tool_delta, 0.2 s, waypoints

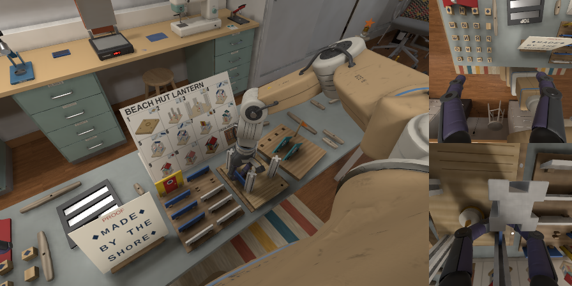R 90 638 410, -4 100 -3, -83 -5 -55, 13, tips 0 -15 146, 0 15 146. L -378 334 43, 0 100 0, 79 0 62, 126, tips 0 75 146, 0 -74 147. Base. Head -38 48. Camera 678, 0 75 67, 100 0 0

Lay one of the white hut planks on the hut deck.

R500500499501500500503t500498500i500501500 L500500500500500500500 B500501500 E504500
